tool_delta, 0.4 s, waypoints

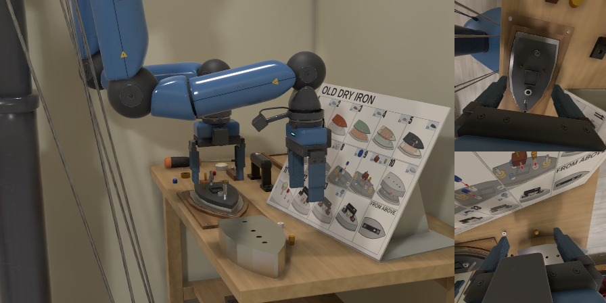R 140 390 1399, 0 100 0, 26 0 -97, 94. L -33 424 1644, 0 100 0, 97 0 26, 91. Base. Camera 1296, -1 22 98, 100 3 0

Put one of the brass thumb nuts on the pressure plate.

R500500464 L500500464500500500500 B500500500
